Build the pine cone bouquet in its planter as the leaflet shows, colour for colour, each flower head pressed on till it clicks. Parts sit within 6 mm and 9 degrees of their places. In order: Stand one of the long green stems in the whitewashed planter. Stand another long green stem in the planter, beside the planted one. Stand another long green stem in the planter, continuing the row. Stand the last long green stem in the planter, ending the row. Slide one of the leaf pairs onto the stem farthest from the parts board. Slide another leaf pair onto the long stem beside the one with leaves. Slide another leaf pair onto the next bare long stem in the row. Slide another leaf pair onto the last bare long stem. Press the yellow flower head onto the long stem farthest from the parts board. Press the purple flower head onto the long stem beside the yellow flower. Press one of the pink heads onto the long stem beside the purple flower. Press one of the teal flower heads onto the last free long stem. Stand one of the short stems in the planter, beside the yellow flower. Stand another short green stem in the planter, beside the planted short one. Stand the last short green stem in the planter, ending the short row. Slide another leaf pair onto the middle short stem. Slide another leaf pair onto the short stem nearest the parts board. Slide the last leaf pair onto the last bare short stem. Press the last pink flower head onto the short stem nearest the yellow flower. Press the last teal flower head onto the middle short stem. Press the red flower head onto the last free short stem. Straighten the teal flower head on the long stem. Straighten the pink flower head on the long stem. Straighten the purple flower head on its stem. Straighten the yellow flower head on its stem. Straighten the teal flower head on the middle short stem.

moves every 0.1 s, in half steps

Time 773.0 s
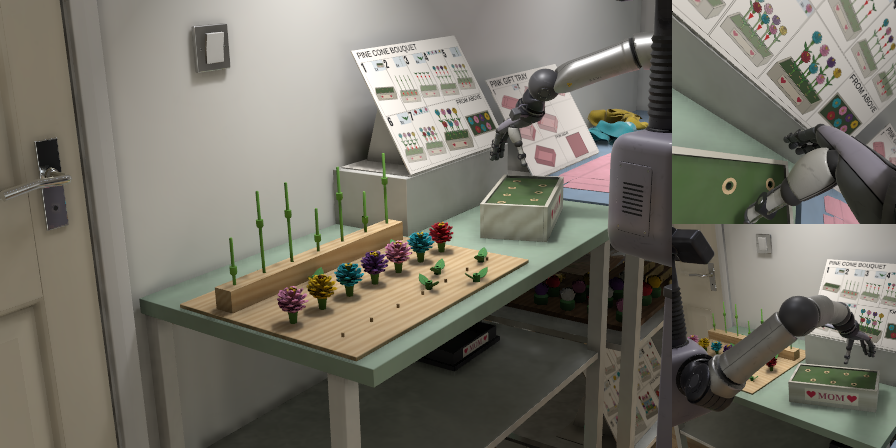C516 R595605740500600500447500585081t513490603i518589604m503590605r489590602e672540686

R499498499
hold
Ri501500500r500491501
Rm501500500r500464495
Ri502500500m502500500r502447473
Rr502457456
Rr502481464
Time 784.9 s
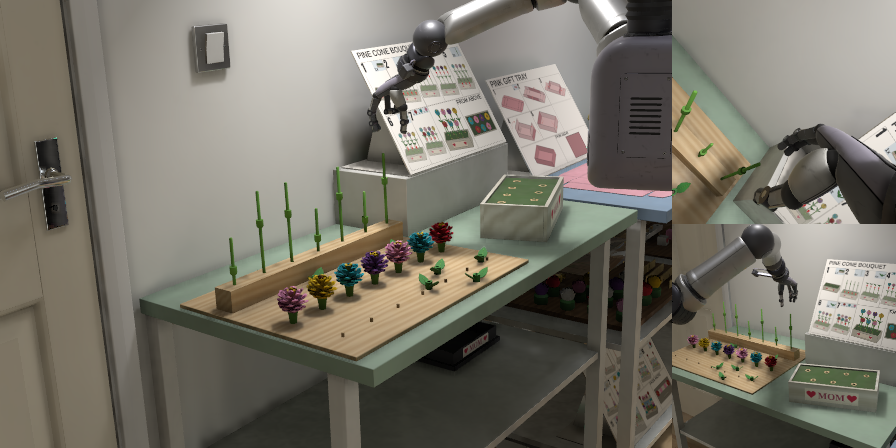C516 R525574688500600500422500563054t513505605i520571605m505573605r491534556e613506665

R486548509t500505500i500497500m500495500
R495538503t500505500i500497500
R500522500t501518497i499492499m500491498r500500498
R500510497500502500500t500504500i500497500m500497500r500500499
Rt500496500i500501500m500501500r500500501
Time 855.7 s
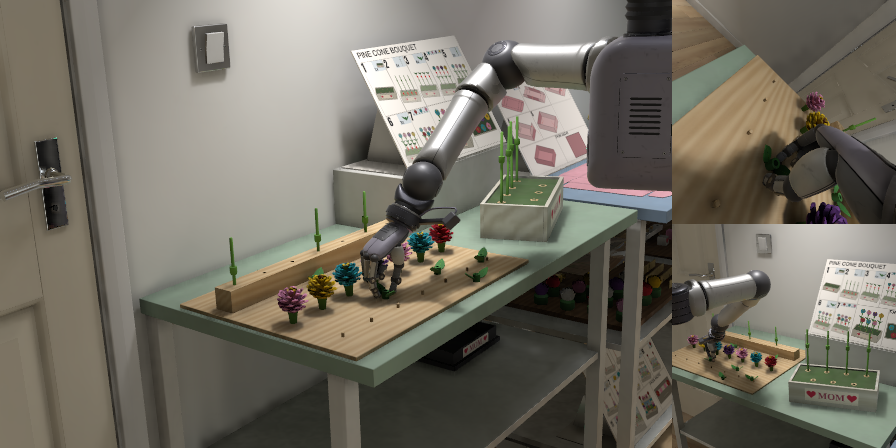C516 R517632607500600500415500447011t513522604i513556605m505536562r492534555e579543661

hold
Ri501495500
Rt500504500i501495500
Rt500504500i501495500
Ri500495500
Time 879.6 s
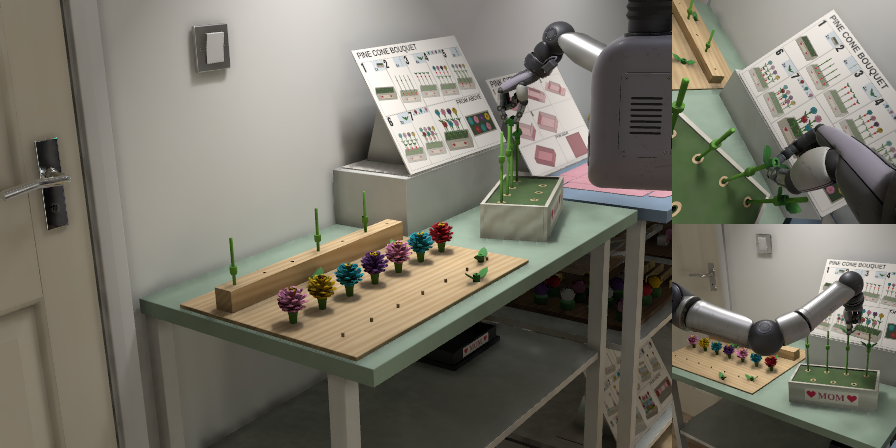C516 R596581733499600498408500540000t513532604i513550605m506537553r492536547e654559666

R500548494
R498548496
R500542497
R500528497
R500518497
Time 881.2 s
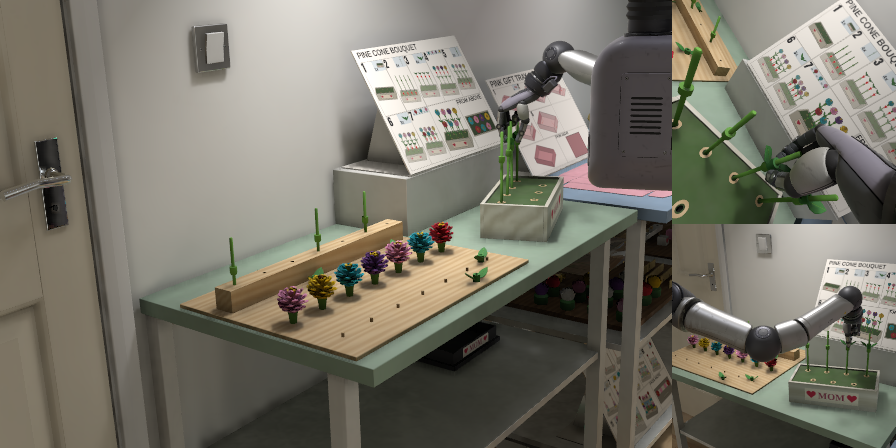C516 R596591733499600498408500540007t512526604i513555605m506537553r492536547e656562665

Rt500496500m500499506r500499504
Rm499499506r500499505
Rm499500502r500499504
Ri499501500m500500502r500499504
Rm500500502
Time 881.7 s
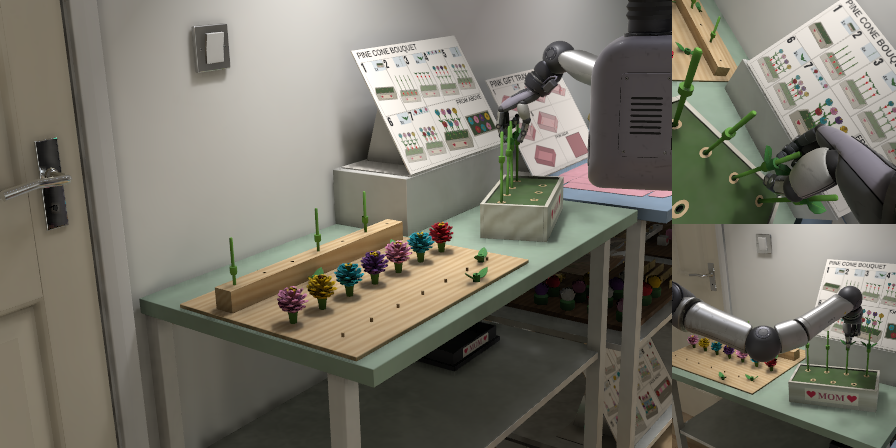C516 R596591733499600498408500540011t512523604i513556605m505536560r492534554e656562665

hold
hold
R499486499t500491500i500508500m500501501
R499470499
R499450499
R496434496
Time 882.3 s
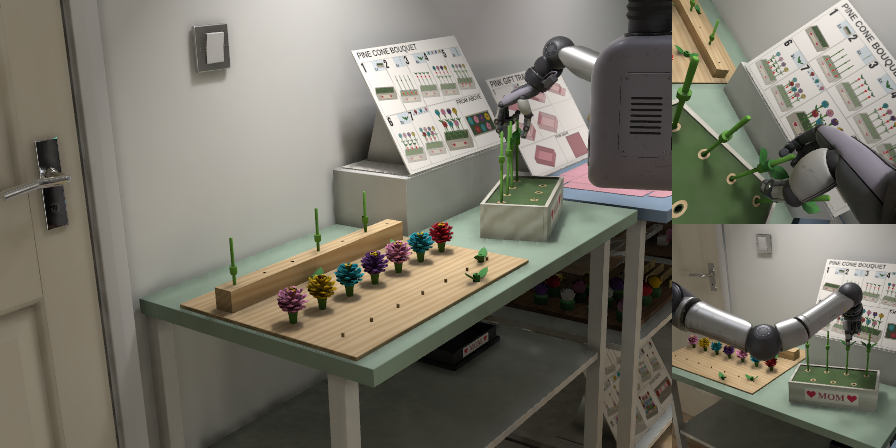C516 R596587733499600498408500540023t512515604i512564605m505537562r492534555e655561665

R478418480500494500500e488482511
R455410460500490500500
R426424436500484500500
R408448420500480500500
R396480409500474500500
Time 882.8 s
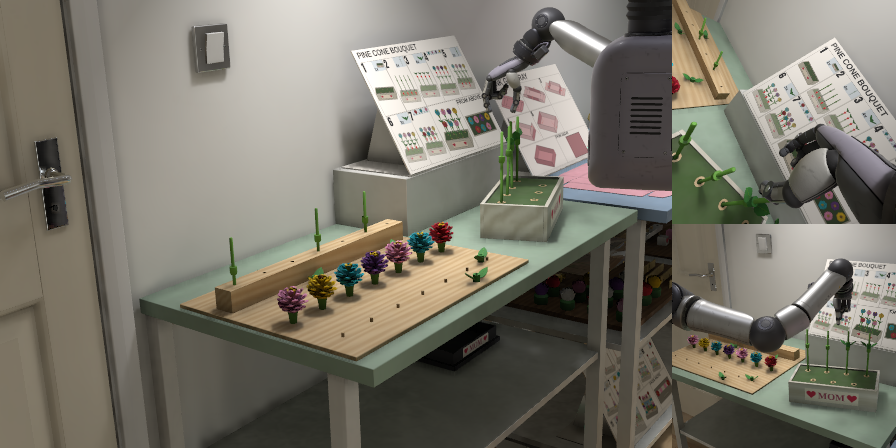C516 R586572724500600498405500533025t512514604i512565605m505537562r492534555e653557668

R393502407500470500500
R391520405500464500500
R393534407501458501500
R396546409501454501500
R402554412501452501500
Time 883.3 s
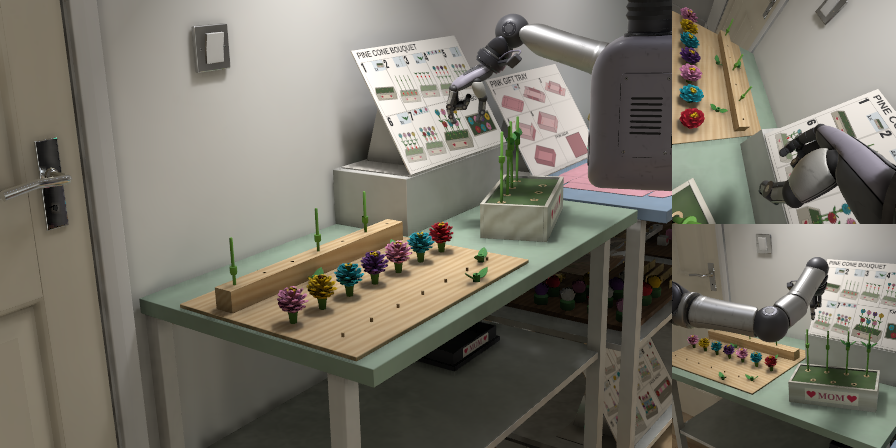C516 R564576705500600499400500507025t512514604i512565605m505537562r492534555e649551670

R405562415499452501500
R408568417500450503500
R409576421500452503500
R411582423501456501500
R414590425501462501500
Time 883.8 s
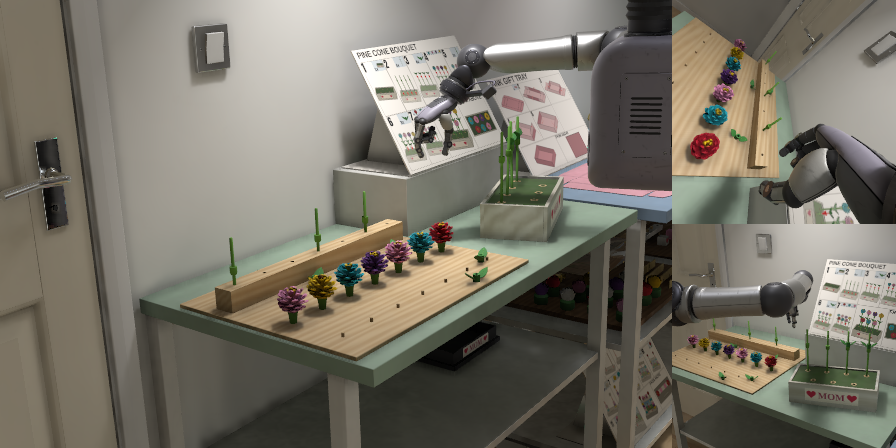C516 R545590688501600499404500473025t512514604i512565605m505537562r492534555e636538674

R417594428501468501500
R421600432501472501500
R427602437500478503500
R441600449500482503500
R455594463500488503500
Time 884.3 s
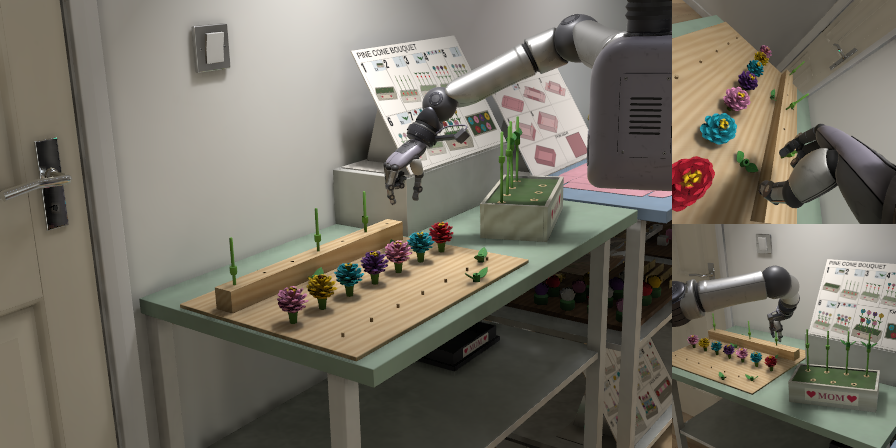C516 R530610675501600499411500455025t512514604i512565605m505537562r492534555e614534675

R473578479501492501500
R488560489
R497536495
hold
hold
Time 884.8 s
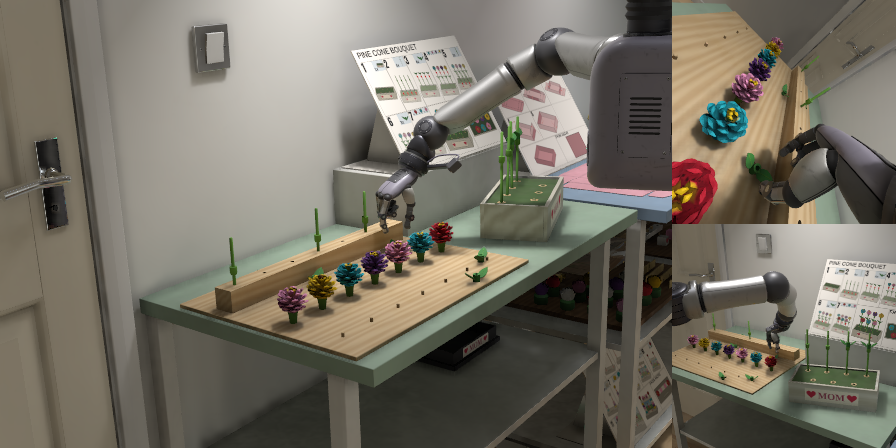C516 R526622672500600500413500451025t512514604i512565605m505537562r492534555e607539674

hold
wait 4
R500520497t500505500i500495500
R501542496
R501554496t500505500i500495500
R500548497t500504500i500496500
